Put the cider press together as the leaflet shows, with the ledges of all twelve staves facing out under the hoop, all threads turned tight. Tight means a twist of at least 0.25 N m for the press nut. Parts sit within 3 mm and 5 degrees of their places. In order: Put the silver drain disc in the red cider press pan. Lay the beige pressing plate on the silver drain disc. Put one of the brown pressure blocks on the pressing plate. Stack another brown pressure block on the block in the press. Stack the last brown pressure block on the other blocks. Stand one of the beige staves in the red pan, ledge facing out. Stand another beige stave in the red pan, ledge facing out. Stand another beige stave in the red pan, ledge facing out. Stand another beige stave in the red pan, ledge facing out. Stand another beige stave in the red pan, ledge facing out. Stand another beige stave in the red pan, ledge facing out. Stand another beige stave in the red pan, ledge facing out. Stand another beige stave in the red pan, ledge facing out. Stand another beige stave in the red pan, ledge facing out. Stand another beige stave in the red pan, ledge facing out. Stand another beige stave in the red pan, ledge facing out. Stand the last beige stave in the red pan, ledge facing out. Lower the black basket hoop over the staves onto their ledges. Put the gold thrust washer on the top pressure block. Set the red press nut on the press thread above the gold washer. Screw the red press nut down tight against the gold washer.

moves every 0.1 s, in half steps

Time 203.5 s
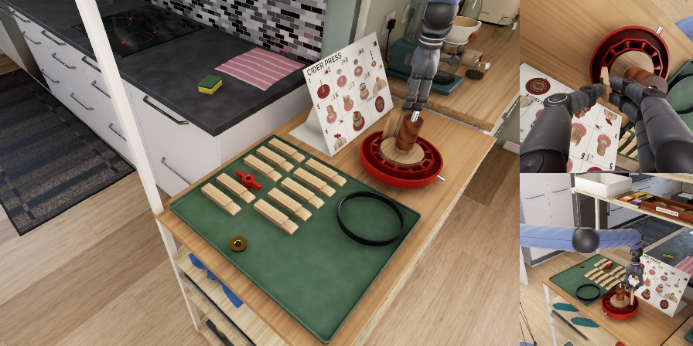C543 R612636470500600497477497403005t500485676i515512678m485512678e689512405

R500506496
R500506496
R500508496
R500508496
R500506498
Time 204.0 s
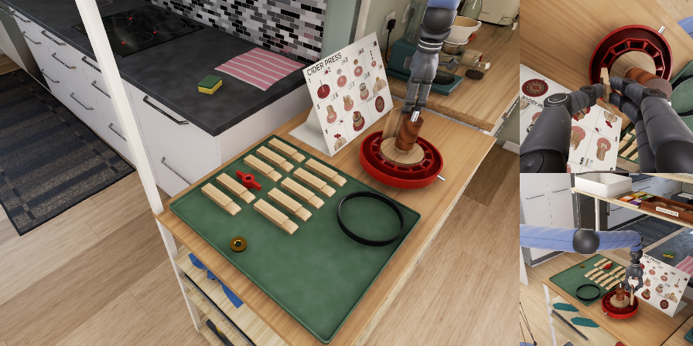C543 R612639470500600496477497403005t500485676i515512678m485512678e689513405

R500506498
R498506496
R498506496
R498506498
R500508498
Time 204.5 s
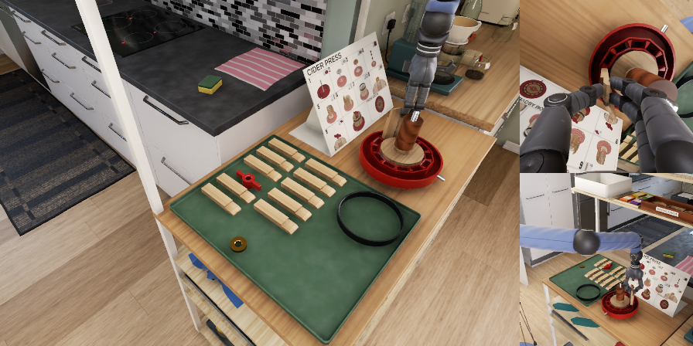C543 R612641470500600497477497403005t500485676i515512678m485513678e688514406

R500506496
R500496496
hold
hold
hold
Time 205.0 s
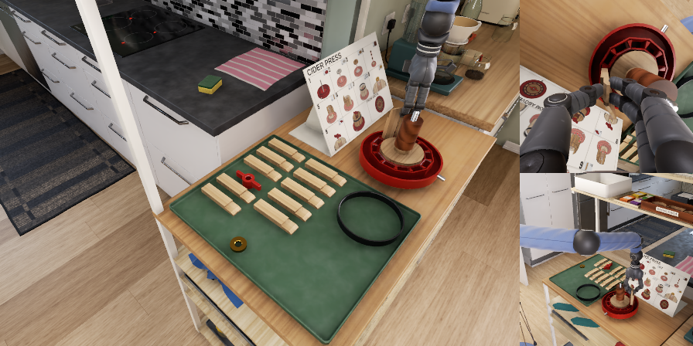C543 R612641470500600497477497403005t500485676i515512678m485512678e688514406

hold
hold
Rt500507497i500495498m500495498
Rt500501500i500499500m500499500
Rt500498500i500501500m500501500
Rt500497500i500503500m500503500
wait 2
R500484498i500502500m500502500
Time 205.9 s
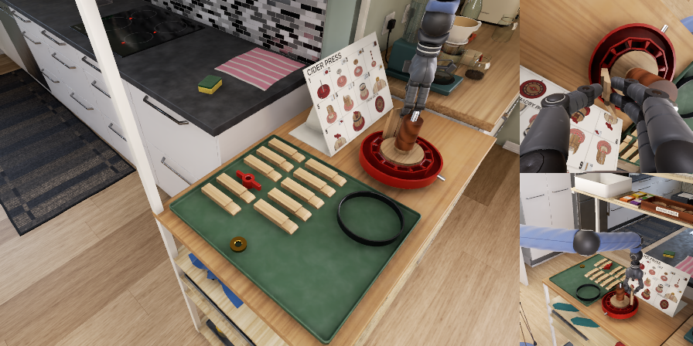C543 R612642470500600497477497403011t500482676i515516678m485516678e688514406

R500462496
R490438494500490502500t500492500i500509500m500509500
R470418485500472502500t500486500i500514500m500514500
R439420474500448502500m500512500e466460507
R411438464502424500500e442460515
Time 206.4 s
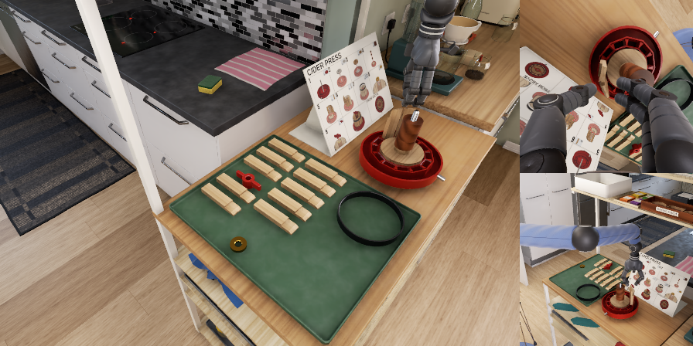C543 R606627468499600497496497400035t500470676i515528678m485528678e688507405

R395468449502410500500e434466516
R392492437500410502500e434478516
R396510427500416502500e436490516
R404526420500424502500e436502516
R408536416500432502500e438504514
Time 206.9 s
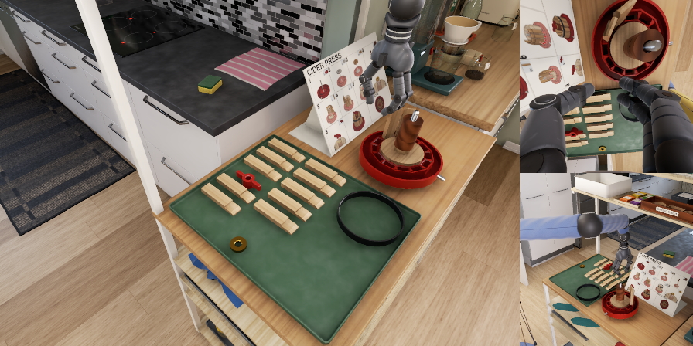C543 R580626452500600498567498426040t500468676i515531678m485530678e671501409

R410540416500436502500
R408538418500436502500
R406540418500438502500
R408542418500438502500e418514512
R408542420500438502500e412508508
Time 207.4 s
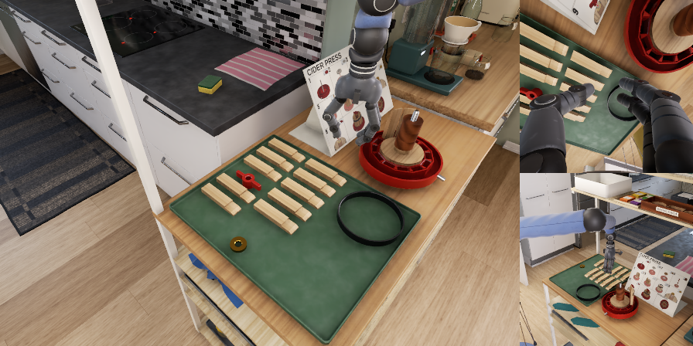C543 R556637431501600499597499475040t500468676i515531678m485530678e651503412

R408540420500440502500
R406540418500440502500
R406538420502440502500
R408542420502440502500e394516493
R406542420500440502500
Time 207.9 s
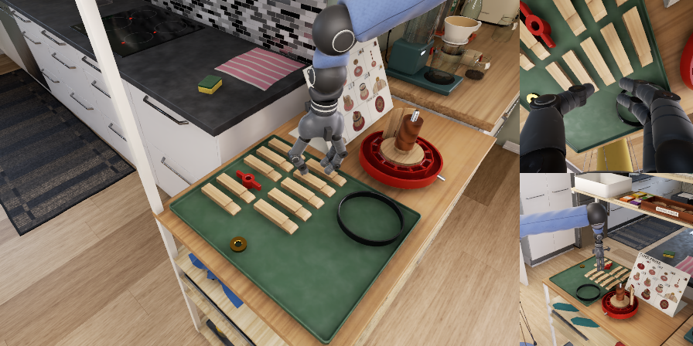C543 R534648412500600500597500524040t500468676i515531678m485531678e624506412

R406540422500440502500
R410542424500442502500
R420548430502446500500
R439550446502460502500
R467548471500478502500
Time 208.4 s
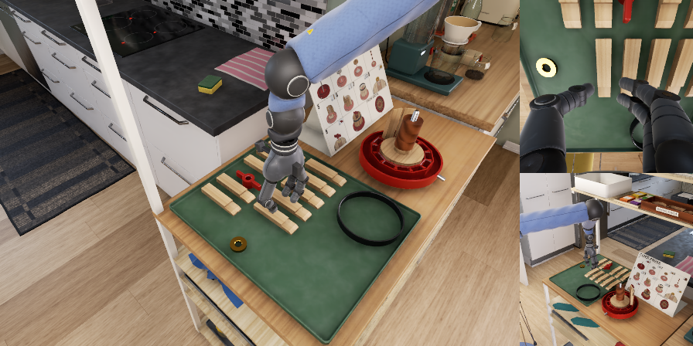C543 R511660393500600500572500569040t500468676i515531678m485530678e597512407

R490536490
R500516498
hold
R500496496
hold
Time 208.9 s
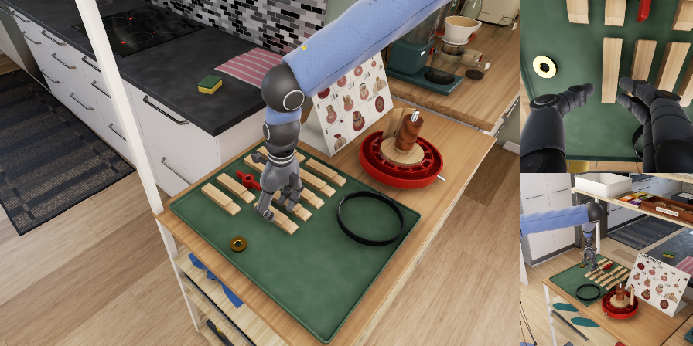C543 R509667391499600500568501573040t500468676i515531678m485530678e595516407

R498502496
R500510498502498498500
R500522498
R500530498
R500530498e490524498
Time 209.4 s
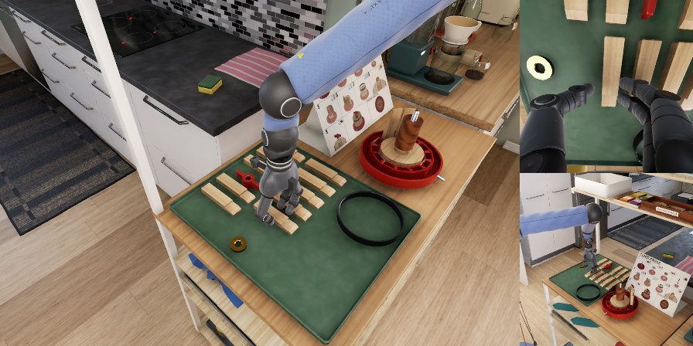C543 R509670391500600500568499574040t500468676i515531678m485530678e593519406

R500524498e490518498
R500514496
hold
R498500496
R494500492
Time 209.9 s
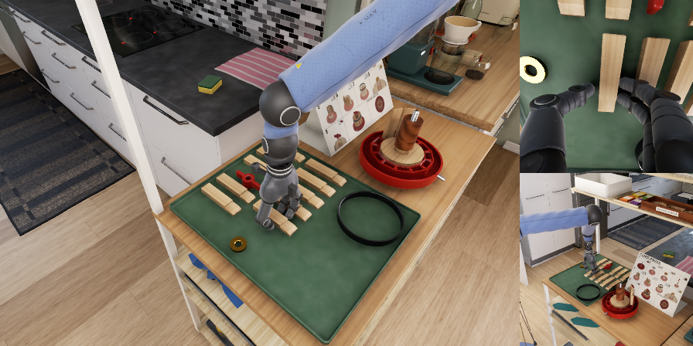C543 R509675391500600501568499574040t500468676i515531678m485531678e592521406

R492502490
hold
hold
Rt500503501i500496500m500496500
Rt500504501i500495500m500495500
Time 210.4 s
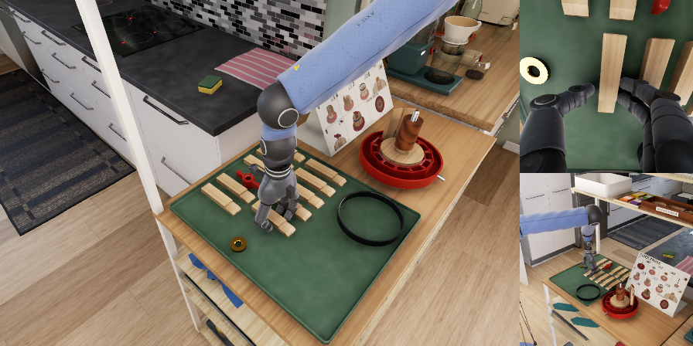C543 R508676390500600501568499574039t500468676i515530678m485530678e591521406

Rt500504500i500495500m500495500
Rt500505500i500495500m500495500
Rt500505500i500495500m500495500
Rt500502500i500499500m500495500
Rt500504499i500498499m500498499
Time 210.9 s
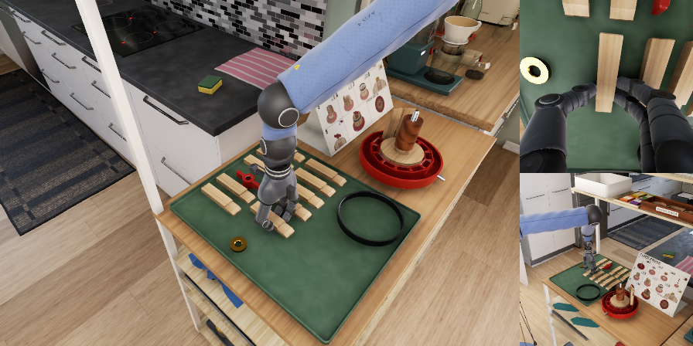C543 R508675390500600500568500574029t500472677i515525678m485524679e591521406

Rt500510496i500493497m500493497
Rt500517494i500487496m500489496
Rt500518494i500486496m500487496
Rt500517494
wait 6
R504478498500502502500
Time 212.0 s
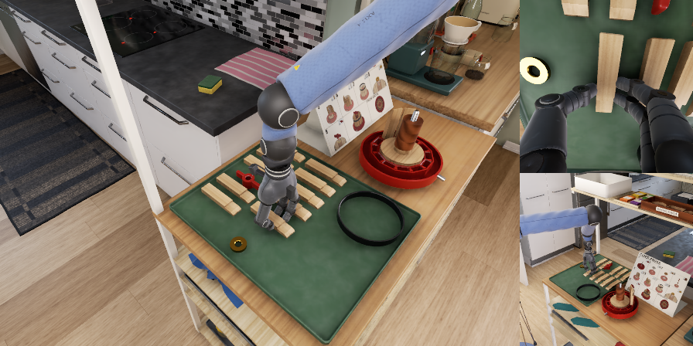C543 R508676390500600501568500574027t500474676i515524678m485523678e591521406

R512456498498508504500
R534450501496520514500e575464522
R556458501493532522500
R570464502491540526500
R572468502489542528500
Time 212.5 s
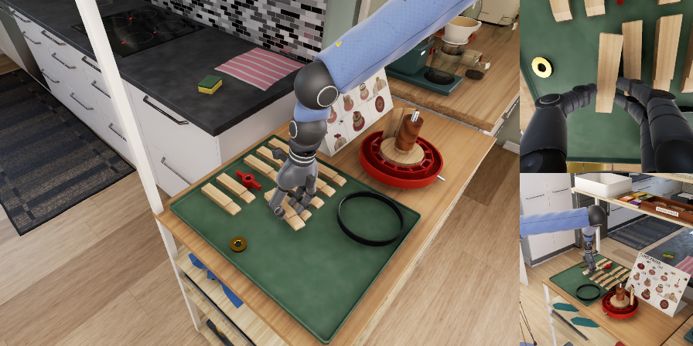C543 R518665391487599498581512558027t500474676i515524678m485523678e615515412

R568474502487540528500
R568476502487540528500
R566478502487538528500
R568478502485538526500e664530488
R570480502483538526500e663534478
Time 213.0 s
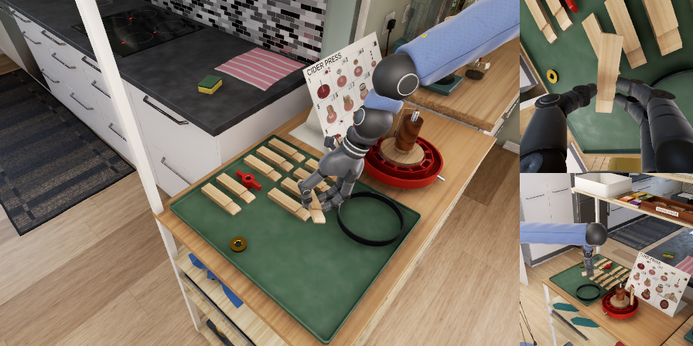C543 R535659392462592496590538524027t500474676i515524678m485523678e658522413

R570482504479536527500e667536468
R572486504477536527500
R574486504475536529500
R576486506473536529500
R580486506471536531500
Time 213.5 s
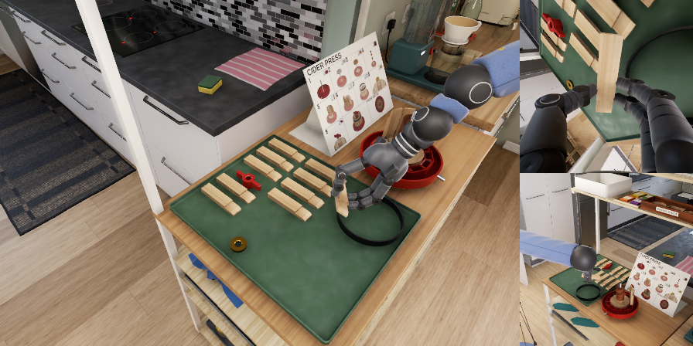C543 R554655394440580495579559484027t500474676i515524678m485523678e700531401

R582488508467536531500e642528419
R592488508459538535500e638524409
R600486510453540539500e630520403
R608490513447538541500
R610492517443534543500
